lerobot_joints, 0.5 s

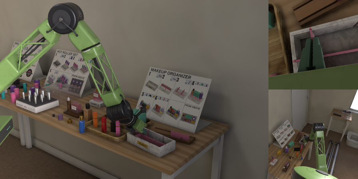R joints 9 45 113 -75 -35 -149, 917 2 33, 53 48 -70, 67 -74 0, 3. Torso joints 552. Base. Camera 832 -1494 745, 2 95 -31, 100 -2 0
{"j1.pos": 8.9, "j2.pos": 44.8, "j3.pos": 112.7, "j4.pos": -75.0, "j5.pos": -35.0, "j6.pos": -148.8, "grip.pos": 3, "t1.pos": 551.8, "forward.pos": 0.0, "left.pos": 0.0, "turn_left.pos": 0.0}

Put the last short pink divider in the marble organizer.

{"j1.pos": 8.9, "j2.pos": 44.5, "j3.pos": 112.7, "j4.pos": -75.3, "j5.pos": -34.9, "j6.pos": -148.5, "grip.pos": 18, "t1.pos": 551.9, "forward.pos": 0.1, "left.pos": 0.0, "turn_left.pos": 0.0}
